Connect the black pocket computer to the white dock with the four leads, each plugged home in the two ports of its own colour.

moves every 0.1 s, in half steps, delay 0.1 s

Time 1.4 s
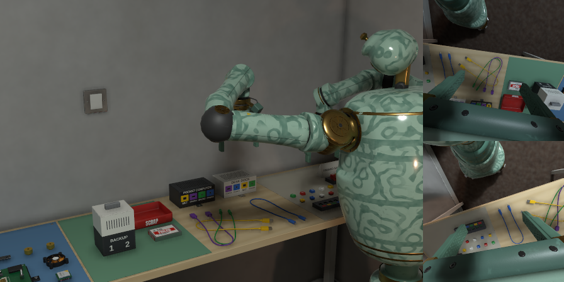C516 R593640664500600499408500460110e656575698 L519619631500600500408501460110e502581563

hold
R502494499e500484496 L502494499
R501482497e502452486 L502480499e498490501
R501464497e503426477 L501464497e498478501
R501450497e504416474 L500452496e500468500
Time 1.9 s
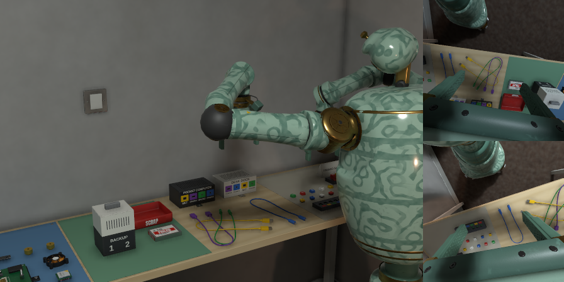C516 R593638664500600499408500460110e656570697 L519616631501600500408501460110e502580563

R502446499e506420475 L501446497e501464502
R502456499e503440481 L502456499e501468502
R501460502e502446484 L501460502e501466502
R500460500e502446486 L501460502e502462499
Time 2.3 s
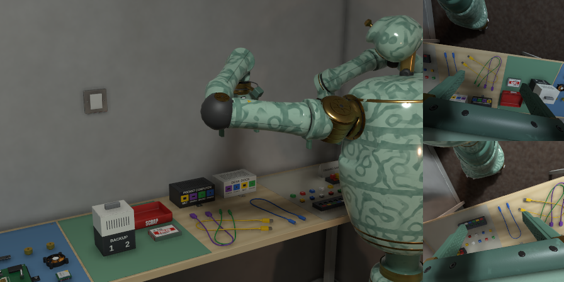C516 R593628664500600500408500460110e657554692 L519607631501600500408501460110e503573563

R500456500e502444484 L502456499e502458499
R502458499e502448486 L502456499e502462499
R500462500e501450487 L500462500e501466502
R500472500e498458490 L499474503e502470499
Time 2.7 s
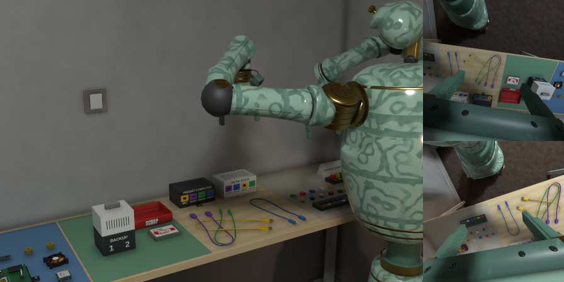C516 R593619664500600499408500460110e657542689 L519598631501600500408501460110e503565564

R500488500e497476493 Le500484500
hold
hold
hold
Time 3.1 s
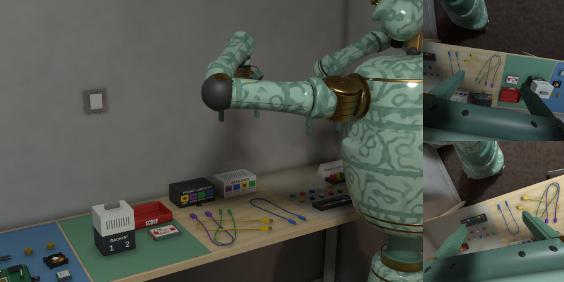C516 R593616664500600499408500460110e657537687 L519595631501600500408501460110e503561564

hold
hold
B502501494
B505503482
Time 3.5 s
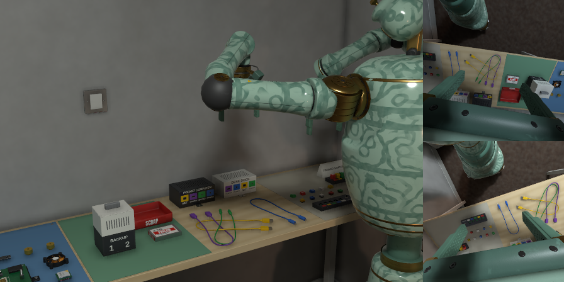C516 R593616664500600499408500460110e657537687 L519595631501600500408501460110e503561564

B509505469
B512507457
B516509447
B519510438
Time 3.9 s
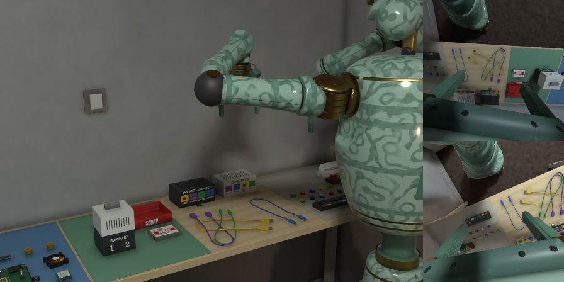C516 R597616671500600499405500470110e662537688 L520595646501600500405501470110e498561577

B521510431
B522511426
B523512423
B523512422
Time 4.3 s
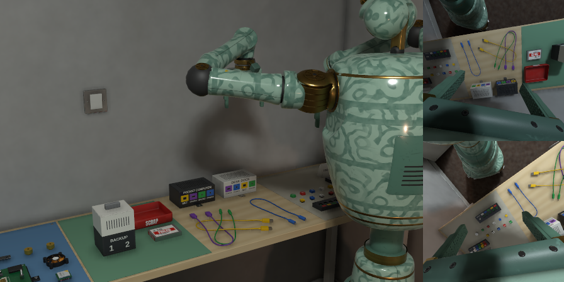C516 R607616685500600499400500490110e674537688 L526595677501600500401501490110e491561612

B523511423
B521511427
B520510433
B518509441
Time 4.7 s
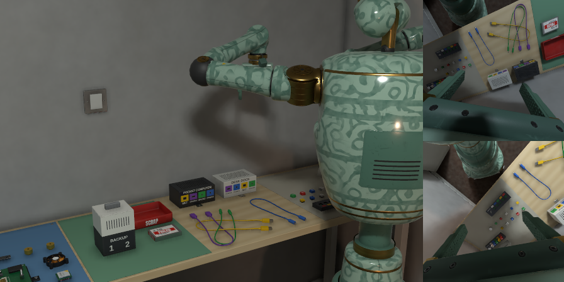C516 R621616697500600499401500513110e687537685 L541595707501600500401501512110e492561653

B515508450
B511507461
B507504474
B504502487
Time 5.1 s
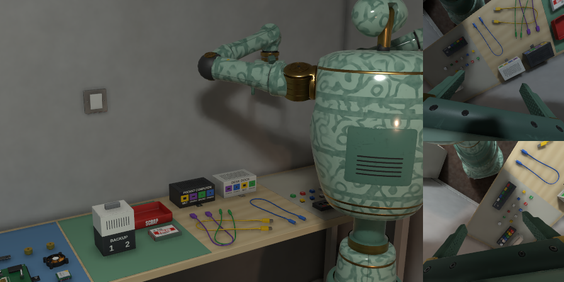C516 R631616703500600499403500526110e695537681 L553595724500600500403501526110e498561679

hold
hold
hold
hold
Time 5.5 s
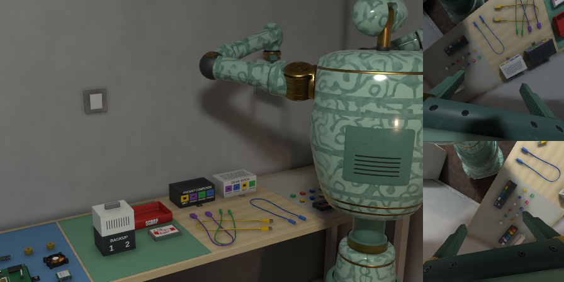C516 R632616703500600499404500527110e696537681 L554595725501600500404501527110e499561683

hold
hold
L499502498
L499506498499498498500
L501512497497494497500
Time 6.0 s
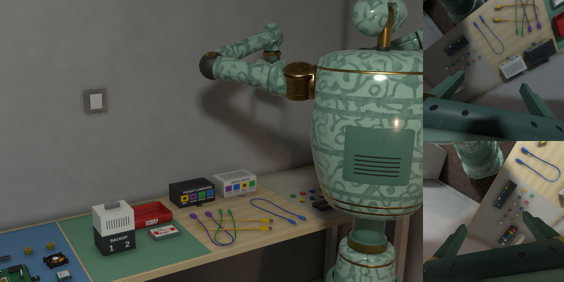C516 R632616703500600499404500527110e696537681 L554595725501600500404501527110e499561683

L503520497496490495500
L503528497494488496500
L500534496493486494500
L500540496493484494500
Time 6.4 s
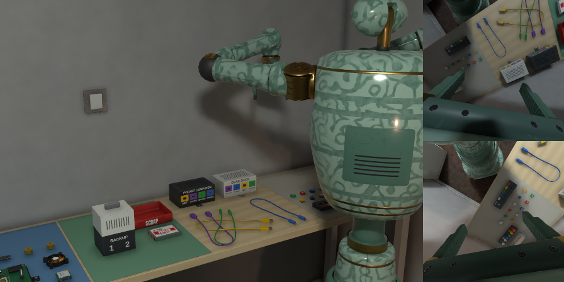C516 R632616703500600499404500527110e696537681 L554600725504600496402504520110e498563682

Re498500501 L499546494492480493500e493522490
L499552492490478493500e492522488
L496556491491476495500e493518484
L494558492493474494500e492516482
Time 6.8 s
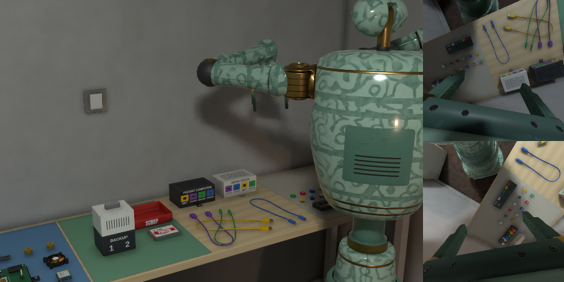C516 R632616703500600499404500527110e696537681 L554611724509599490401510504110e497566680

L490562492493472494500e492514477
L484564490494472496500e491510475
L481566487495470498500
L476568487496470500500
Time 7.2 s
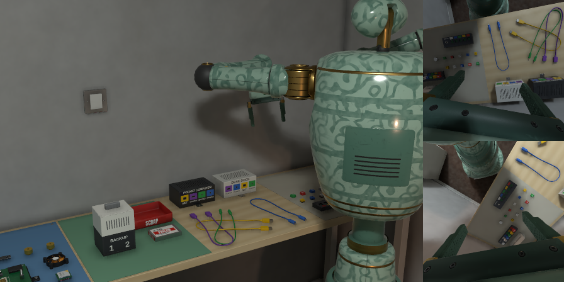C516 R632616703500600499404500527110e696537681 L551625722514598488402512483110e495569676

L472568486497472503500
L469566485500474504500e491494475
L464564483501474506500e489494476
L459560483501476508500e491494475
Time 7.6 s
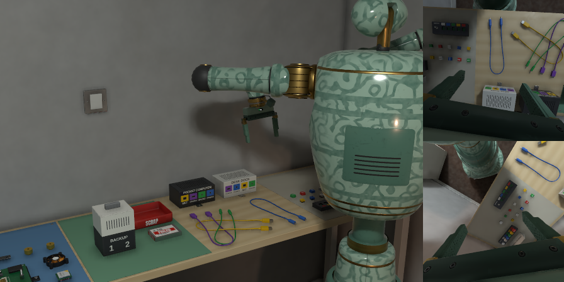C516 R632616703500600499404500527110e696537681 L545639719514598489407509463110e493570671

L459558481503480507500
L459552481504484509500
L458548480504488509500
L459544481506490508500
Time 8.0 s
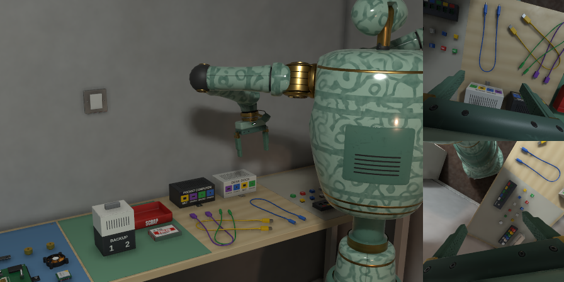C516 R632616703500600499404500527110e696536681 L536652715509599492413504451110e491569666

L461540482506492508500
L465536481506496508500
L469532481506500508500
L475528483505502506500
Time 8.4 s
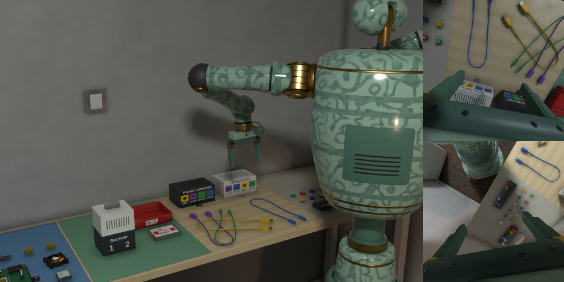C516 R632616703500600499404500527110e696536681 L528659712504600496415502447110e490568663

L481526482502502505500
L484522483502504504500
L486520484503504501500
L489518485503504501500
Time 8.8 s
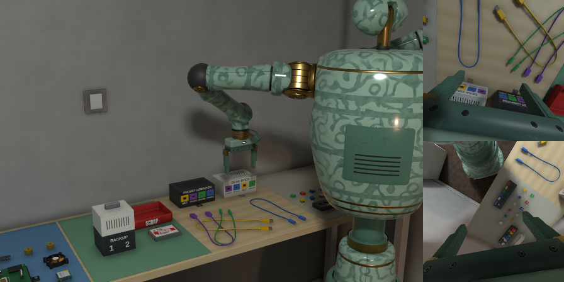C516 R632616703500600499404500527110e696536681 L523666708500600499414500449110e490568661

L494514487501506502500
L497512488
L498510490500504500500
L499508492
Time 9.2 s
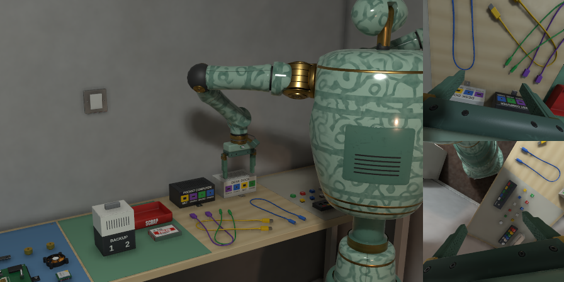C516 R632616703500600499404500527110e696536681 L522669705500600499412499452110e490568660

L500504496502502499500
L499500498
hold
hold
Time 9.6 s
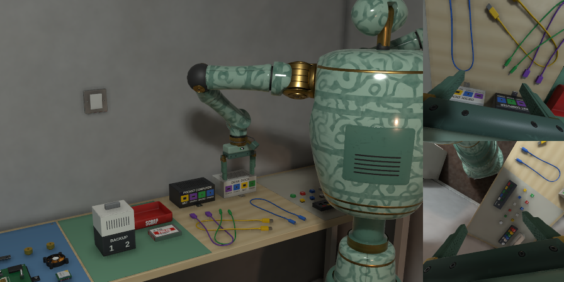C516 R632616703500600499404500527110e696536681 L521670704500600500412500453110e490568660

hold
hold
Le503490516
L504498500
L505498502
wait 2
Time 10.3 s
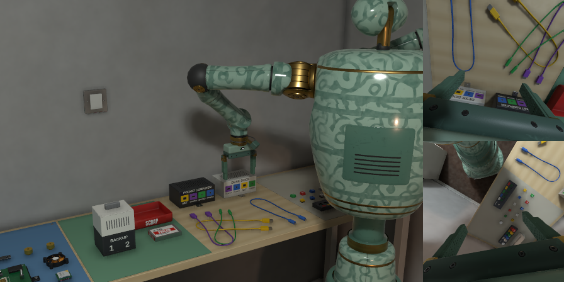C516 R632616703500600499404500527110e696536681 L522670705500600500412500453110e490568660

hold
L496514495500506500460
L494532492500516500460
L491554484500534500460
L487566482500548500460
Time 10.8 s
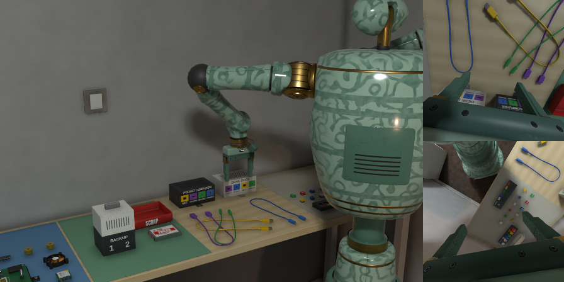C516 R632616703500600499404500527110e696536681 L521673704500600500409500458074e490568662

L485566482500548500461
L487558486500540500500
L491540491500524500500
L496526491500510500500
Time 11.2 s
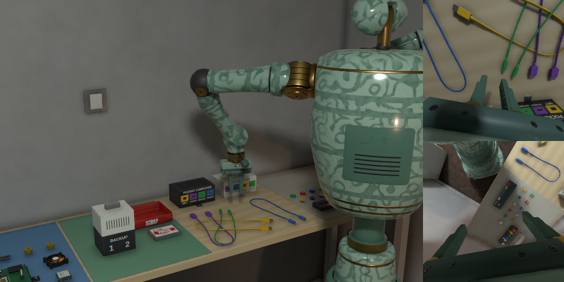C516 R632616703500600499404500527110e696536681 L519685701500600500401500486026e492573668

L498512496
L499504498
hold
hold
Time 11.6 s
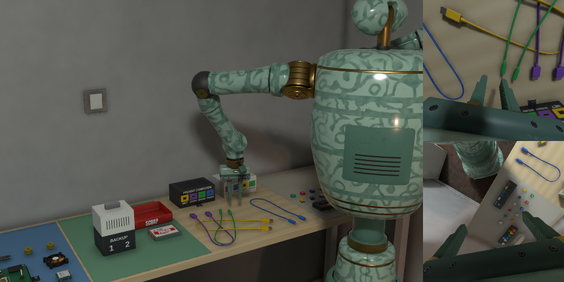C516 R632616703500600499404500527110e696536681 L518691700500600500400500494026e493575670

hold
hold
L499498498
L497498497
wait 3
L485502496
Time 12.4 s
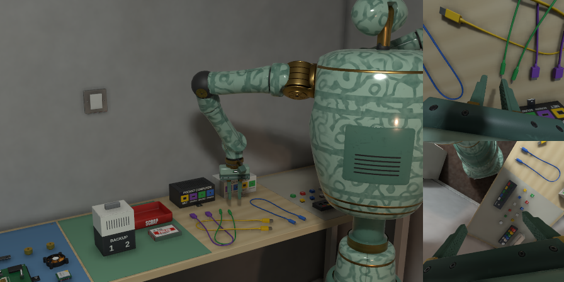C516 R632616703500600499404500527110e696536681 L518690699500600500400500494026e492575669

L468504492
L447510489500498500500
L438520489
L451534489
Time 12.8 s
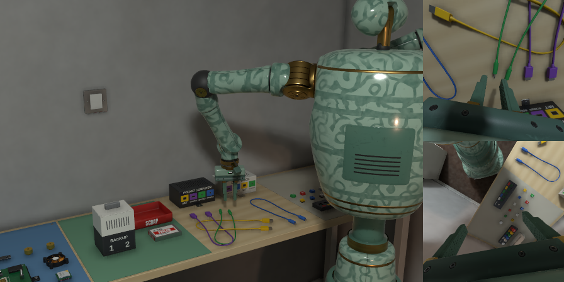C516 R632616703500600499404500527110e696536681 L511692698500600500400500493026e492574668

L473542494
L488540499
L496532500
L499524498
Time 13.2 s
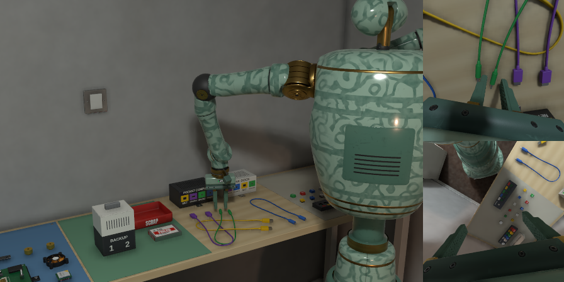C516 R632616703500600499404500527110e696536681 L504700697500600500400500493026e494578671

L500518500
L500512500
L502508499
hold
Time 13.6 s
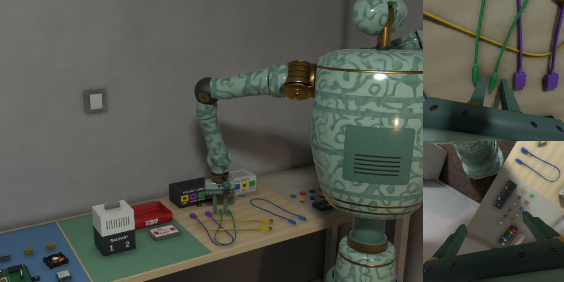C516 R632616703500600499404500527110e696536681 L504704697500600500400500493026e495581673

hold
L500504500500500500500
hold
hold
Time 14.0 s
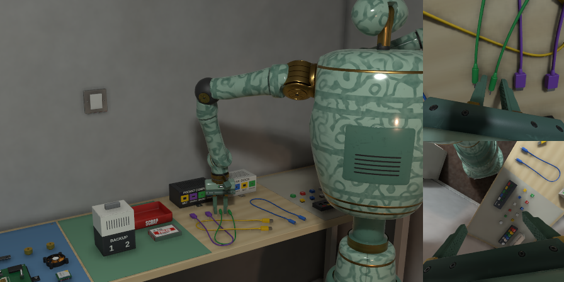C516 R632616703500600499404500527110e696536681 L504704697500600500400500493026e495581673

L500504500500500500474
hold
hold
hold
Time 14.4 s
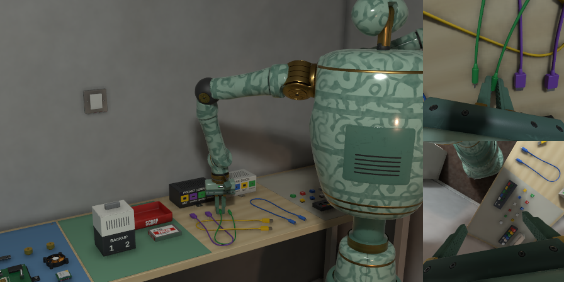C516 R632616703500600499404500527110e696536681 L504704697499600500400499493011e495581673

L500500500
L502484504
L500460511
L501430522500496500500
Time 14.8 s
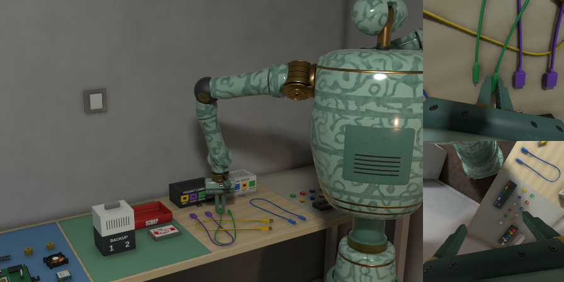C516 R632616703500600499404500527110e696536681 L504702698499600500400499493010e495581673

L496412530501488497500
L487406539502474499500
L473416543502460499500
L452468535502452499500
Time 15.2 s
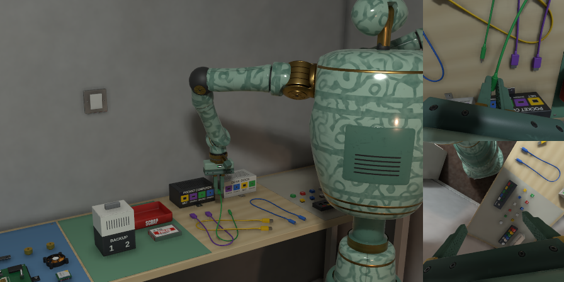C516 R632616703500600499404500527110e696536681 L503686703500600501401500484010e491571665

L440526523502454499500
L453560517501468502500
L472562515501484502500
L487550510
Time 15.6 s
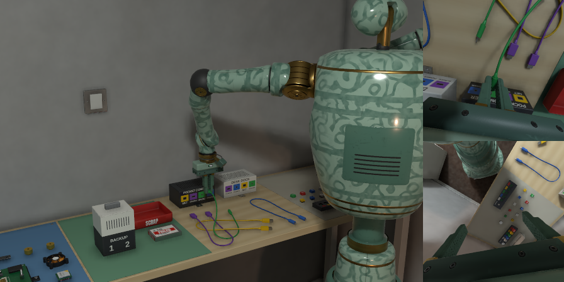C516 R632616703500600499404500527110e696536681 L492687709500600502411501455010e492573667

L494532507
L499516503501500502500
hold
hold
